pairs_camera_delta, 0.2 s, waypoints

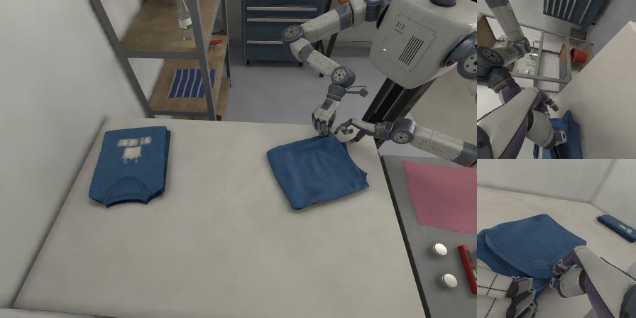R 363 -109 987, 18 74 65, -79 51 -35, 1, tips 17 36 125, 22 52 126, 8 51 126, -13 47 122, -28 49 109. L 433 -91 1004, -64 51 58, 40 86 -32, 25, tips 15 -19 124, 15 -75 125, 6 -43 74, -10 -40 66, -22 -39 59. Base. Camera 1641, -2 -54 -84

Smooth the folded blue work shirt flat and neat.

R: position x=+0 y=+0 z=+0 grip=-1 thumb thumb_x=+3 thumb_y=+42 thumb_z=-23 index index_x=-4 index_y=-25 index_z=-12 middle middle_x=-3 middle_y=-13 middle_z=-7 ring ring_x=+0 ring_y=+0 ring_z=+0 little little_x=+0 little_y=+0 little_z=+0 | L: position x=-5 y=+1 z=+2 grip=+1 thumb thumb_x=+0 thumb_y=+0 thumb_z=+0 index index_x=+0 index_y=+0 index_z=+0 middle middle_x=+0 middle_y=+0 middle_z=+1 ring ring_x=+0 ring_y=+0 ring_z=+0 little little_x=+0 little_y=+1 little_z=+1
